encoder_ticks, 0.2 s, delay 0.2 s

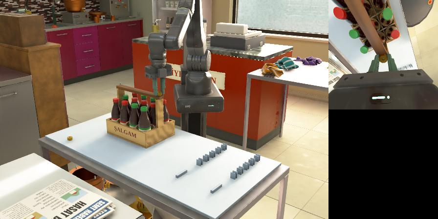R joints 21 31 89 0 61 134, 472 -230 252, 0 0 -100, -42 91 0, 23. Torso joints 499. Base. Camera 1999 -257 724, -94 3 -34, 4 100 -2
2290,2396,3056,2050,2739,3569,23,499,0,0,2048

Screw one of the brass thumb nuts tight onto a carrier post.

2289,2396,3056,2050,2738,3954,38,499,0,0,2048
